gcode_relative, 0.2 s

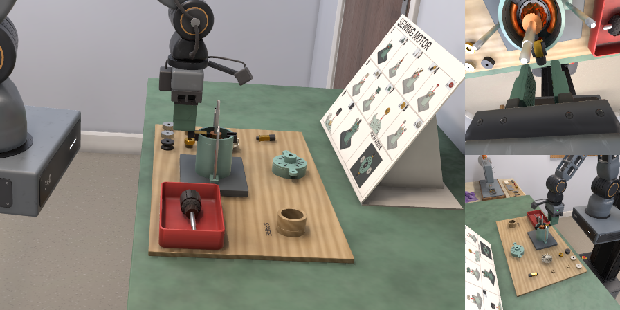R 390 89 922, 0 0 -100, 13 -99 0, 25. Base. Camera 505 -1205 1409, -2 92 -39, 99 5 8

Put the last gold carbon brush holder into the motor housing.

G91 G1 X6.5 Y7.7 Z39.6 A0.2 B-0.5 C0.0 S25.4
